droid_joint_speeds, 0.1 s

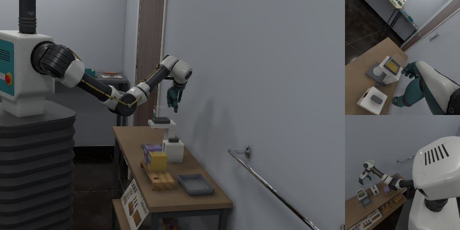R joints 52 6 74 37 -100 -52, 627 -192 251, 10 -2 -99, 49 87 3, 71, tips 15 4 125, 21 89 126, 4 89 126, -13 90 121, -28 92 108. Torso joints 454. Base. Camera -830 -1552 751, 71 66 -26, 70 -71 8

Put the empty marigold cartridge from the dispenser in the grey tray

[0.20, -0.48, -0.39, -0.50, 0.23, 0.02, 0.27, 0.000, 0.000, 0.000, 0.000, 0.000, 0.000, 0.000, 0.000, 0.000, 0.000, 0.000, 0.000, 0.000, 0.000, 0.000, 0.000, 0.000, 0.000, 0.00]
